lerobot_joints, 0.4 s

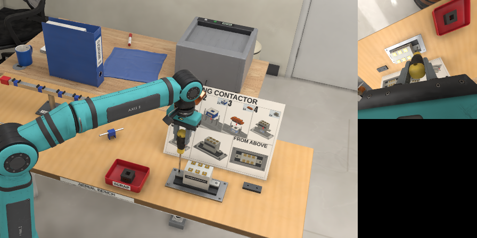R joints 37 1 88 0 91 -34, 544 -359 212, 0 0 -100, 4 100 0, 31. Camera -531 -771 1230, 72 29 -63, 41 -91 6
{"j1.pos": 36.7, "j2.pos": 0.7, "j3.pos": 88.3, "j4.pos": 0.1, "j5.pos": 91.1, "j6.pos": -34.5, "grip.pos": 28}

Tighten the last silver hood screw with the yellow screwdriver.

{"j1.pos": 36.4, "j2.pos": 0.5, "j3.pos": 88.7, "j4.pos": -0.2, "j5.pos": 90.6, "j6.pos": 28.1, "grip.pos": 20}
